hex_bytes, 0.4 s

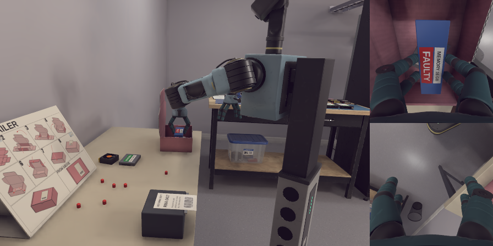R 272 332 1430, 0 100 0, -87 0 -49, 112, tips 19 -67 131, 19 66 131, -19 66 131, -19 -66 131. L -20 387 1300, 0 100 0, 100 0 -2, 41, tips 19 29 130, 19 -28 130, -19 -28 130, -19 29 130. Base. Camera 464, 1 25 97, 100 -3 0

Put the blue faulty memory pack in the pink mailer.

80080080080080080000F8008008008008008008008008008008008008007FB8DE800800800C4D8008118078007EC8088007E7807800818807800800800
